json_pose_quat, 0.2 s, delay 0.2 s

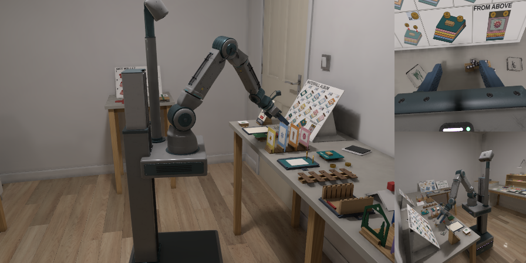R 622 244 78, 71 8 -70, 11 -99 -1, 68. Base. Camera 90 -1500 564, 3 96 -29, 100 -4 -3
{"arm": {"position": [0.622, 0.244, 0.078], "rotation": [0.026, -0.920, -0.047, -0.389], "gripper": 0.068}, "base": [0.000, 0.000, 0.000]}

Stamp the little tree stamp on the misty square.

{"arm": {"position": [0.642, 0.167, 0.071], "rotation": [-0.033, -0.909, 0.084, -0.407]}}
